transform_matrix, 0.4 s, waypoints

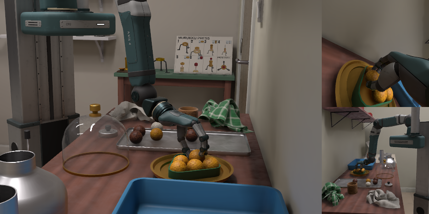R 693 26 63, 44 1 -90, 90 2 44, 36, tips 15 21 125, 21 71 125, 4 72 125. Camera 1352 -769 419, -69 69 -22, 70 71 1
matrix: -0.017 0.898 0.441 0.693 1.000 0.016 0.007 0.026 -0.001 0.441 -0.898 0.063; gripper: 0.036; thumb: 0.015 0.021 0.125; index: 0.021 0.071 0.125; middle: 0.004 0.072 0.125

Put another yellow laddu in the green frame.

matrix: -0.017 0.897 0.441 0.693 1.000 0.016 0.007 0.026 -0.001 0.441 -0.897 0.053; gripper: 0.022; thumb: 0.015 0.029 0.123; index: 0.021 0.067 0.124; middle: 0.004 0.070 0.124
